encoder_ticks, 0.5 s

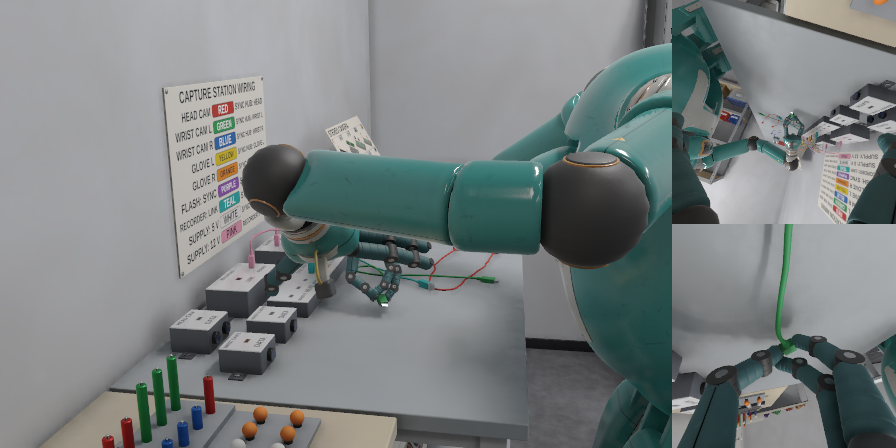R joints 53 34 -33 83 -95 93 33, 449 -80 837, -27 52 -81, -96 -22 18, 0, tips 0 -9 143, 12 16 147, -12 -4 141. L joints 43 81 -28 92 -48 85 28, 411 301 994, -13 -73 -67, 97 6 -25, 126, tips 0 101 126, 12 -102 129, -12 -102 128. Torso joints 473. Base. Camera 209 1140 1275, 24 -94 -24, -97 -24 -3
2650,2434,1678,2992,966,3111,2422,0,0,-9,143,12,16,147,-12,-4,141,2539,2972,1726,3097,1504,3016,2362,126,0,101,126,12,-102,129,-12,-102,128,473,0,0,2048

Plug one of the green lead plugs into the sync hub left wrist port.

2712,2502,1632,3167,867,3149,2392,0,0,-1,140,12,0,141,-12,-4,142,2539,2971,1725,3097,1503,3016,2361,126,0,103,125,12,-102,129,-12,-102,128,473,0,0,2048
